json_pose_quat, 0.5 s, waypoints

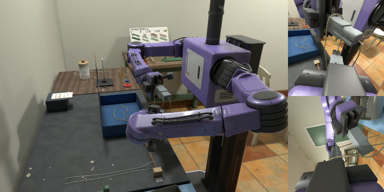R 341 267 287, -19 98 -6, 1 -6 -100, 0. L 350 248 212, -53 -81 -26, -83 55 0, 0. Base. Camera 560 968 626, -18 -89 -42, -98 19 0
{"right": {"position": [0.341, 0.267, 0.287], "rotation": [0.683, -0.724, -0.070, 0.067], "gripper": 0.000}, "left": {"position": [0.350, 0.248, 0.212], "rotation": [0.536, 0.376, -0.699, 0.287], "gripper": 0.000}, "base": [0.000, 0.000, 0.000]}

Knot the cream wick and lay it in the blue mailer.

{"right": {"position": [0.346, 0.218, 0.301], "rotation": [0.593, -0.802, -0.059, 0.047]}, "left": {"position": [0.391, 0.334, 0.236], "rotation": [0.478, 0.460, -0.679, 0.315]}}
